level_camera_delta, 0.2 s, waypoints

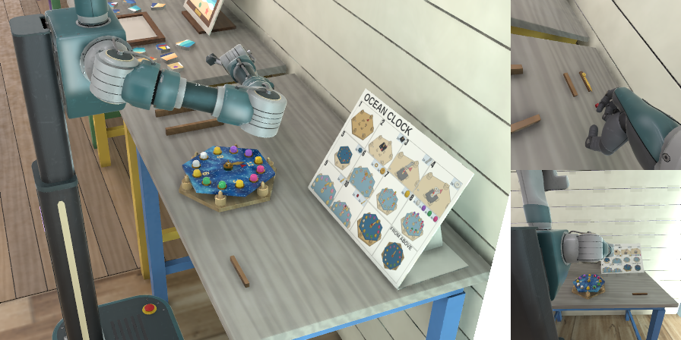R -2 983 1822, 1 100 -1, 56 0 83, 16, tips 17 25 106, 17 69 108, 6 44 74, -10 40 66, -22 40 59. Base. Camera 1049, 0 55 83, 100 0 0

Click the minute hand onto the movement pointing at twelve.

R507505548500520499499t500500500i500499500m500500499r500500499l500500500 B500500500
